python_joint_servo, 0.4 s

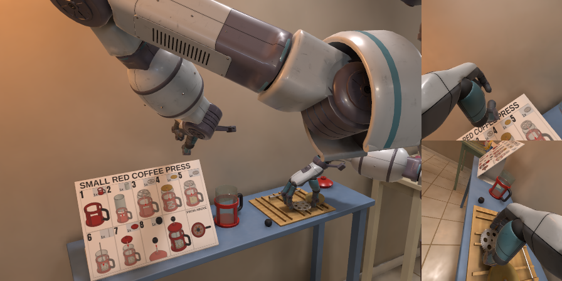R joints 40 32 -46 94 68 -67 -41, 612 -61 37, 0 0 -100, 22 98 0, 70, tips 21 13 153, 30 102 155, 6 103 154. L joints -19 122 -6 137 -4 -59 123, 573 413 346, 50 18 -85, -85 -9 -52, 12, tips 24 -35 133, 26 -81 135, 8 -54 93. Torso joints 566. Base. Camera -525 583 699, 93 -23 -29, -25 -97 -3
right.servo_j([0.702, 0.562, -0.801, 1.637, 1.194, -1.164, -0.718])
right.gripper.move(0.070)
right.move_thumb(0.021, 0.013, 0.153)
right.move_index(0.030, 0.102, 0.155)
right.move_middle(0.006, 0.103, 0.154)
left.servo_j([-0.327, 2.131, -0.098, 2.389, -0.065, -1.029, 2.152])
left.gripper.move(0.012)
left.move_thumb(0.024, -0.035, 0.133)
left.move_index(0.026, -0.081, 0.135)
left.move_middle(0.008, -0.054, 0.093)
torso.move(0.566)
base.move(0.000, 0.000, 0.000)

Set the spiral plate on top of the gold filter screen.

right.servo_j([0.764, 0.604, -0.773, 1.621, 1.312, -1.254, -0.837])
right.gripper.move(0.055)
right.move_thumb(0.022, 0.024, 0.152)
right.move_index(0.030, 0.095, 0.155)
right.move_middle(0.006, 0.099, 0.154)
left.servo_j([-0.332, 2.133, -0.094, 2.388, -0.062, -1.030, 2.152])
